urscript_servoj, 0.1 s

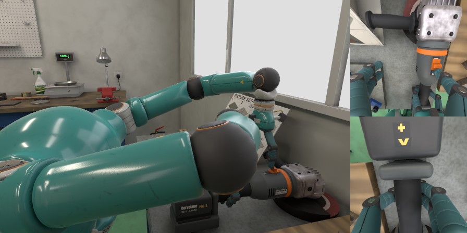R joints 134 32 -87 91 -75 82 157, 463 72 55, 2 -1 -100, -32 95 -2, 3, tips 0 -15 143, 12 6 145, -12 5 146. L joints 129 63 -77 85 -74 99 -20, 569 178 154, -1 0 -100, 32 -95 0, 108, tips 0 63 145, 12 -62 146, -12 -62 147. Torso joints 339. Base. Camera 381 -490 455, -11 96 -26, 99 11 -1
servoj([2.3421, 0.5571, -1.5259, 1.5880, -1.3155, 1.4258, 2.7425]) # right
rq_move(250) # right
set_thumb([0.000, -0.015, 0.143]) # right
set_index([0.012, 0.006, 0.145]) # right
set_middle([-0.012, 0.005, 0.146]) # right
servoj([2.2551, 1.1072, -1.3526, 1.4782, -1.2968, 1.7248, -0.3492]) # left
rq_move(37) # left
set_thumb([0.000, 0.063, 0.145]) # left
set_index([0.012, -0.062, 0.146]) # left
set_middle([-0.012, -0.062, 0.147]) # left
set_torso([0.339])
set_base([0.000, 0.000, 0.0000])

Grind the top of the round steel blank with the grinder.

servoj([2.3469, 0.5575, -1.5212, 1.5858, -1.3100, 1.4296, 2.7426]) # right
rq_move(255) # right
set_thumb([0.000, 0.004, 0.135]) # right
set_index([0.012, -0.008, 0.137]) # right
set_middle([-0.012, -0.014, 0.137]) # right
servoj([2.2750, 1.0474, -1.3485, 1.3717, -1.2857, 1.7597, -0.3760]) # left
rq_move(36) # left
set_thumb([0.000, 0.064, 0.145]) # left
set_index([0.012, -0.062, 0.147]) # left
set_base([0.000, 0.000, 0.0001])
